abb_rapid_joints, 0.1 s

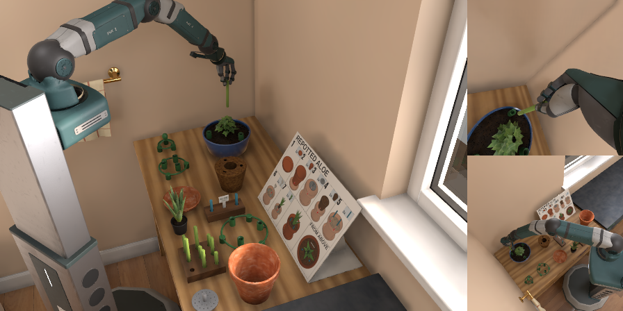R joints 2 75 59 8 -2, 792 -16 287, 0 -2 -100, 100 -2 1, 3, tips 16 36 125, 21 53 125, 4 56 126. Torso joints 923. Base. Camera -568 -1023 1164, 65 47 -60, 57 -82 -3
MoveAbsJ [2.4,75.3,59.1,8.3,-1.9], vmax, fine, tool0;
g_MoveTo 3.2;
Set_thumb [15.7,36.4,124.5];
Set_index [21.1,52.8,125.1];
Set_middle [3.8,56.5,125.7];
Set_torso [922.8];
Set_base [0.0,0.0,0.0];

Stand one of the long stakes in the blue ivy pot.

MoveAbsJ [1.8,83.9,48.6,9.6,-1.7], vmax, fine, tool0;
g_MoveTo 0.0;
Set_thumb [15.2,40.1,123.5];
Set_index [21.2,53.1,125.4];
Set_middle [4.1,52.9,124.3];
